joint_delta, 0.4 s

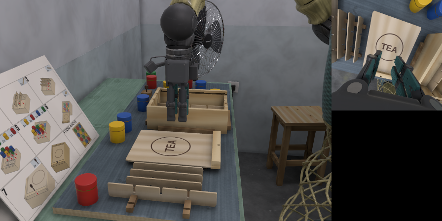R joints 134 4 39 100 -41 -51 74, 704 66 148, 0 -1 -100, -32 -95 1, 36. Torso joints 596. Base. Camera 857 827 469, -14 -91 -38, -99 16 -1

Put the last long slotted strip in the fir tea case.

R453419532374530460500500 B500500500
